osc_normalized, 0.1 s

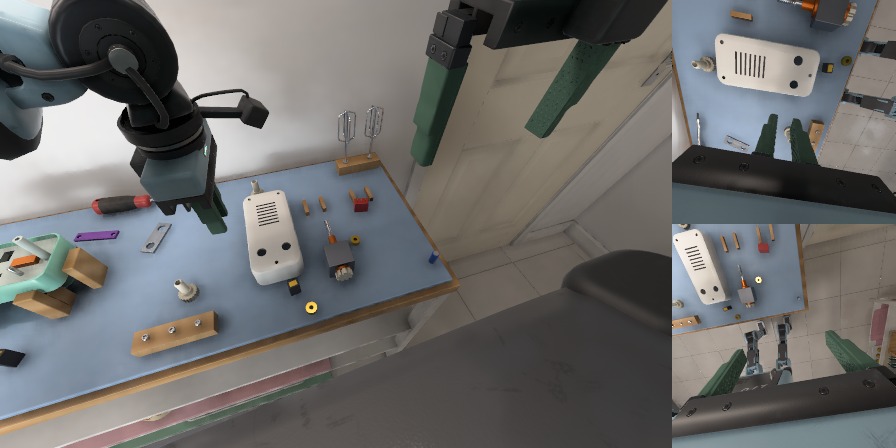R 327 -208 299, 0 0 -100, 0 -100 0, 110. L 455 56 146, 0 0 -100, -99 11 0, 19. Base. Head -19 52. Camera 185 -24 422, 58 -20 -79, -33 -94 0

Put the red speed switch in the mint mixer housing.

[0.000, 0.000, 0.000, 0.000, 0.000, 0.000, -1.00, 0.000, 0.000, 0.000, 0.000, 0.000, 0.000, 0.65, -0.004, -0.098, -0.006, 0.000, 0.000]
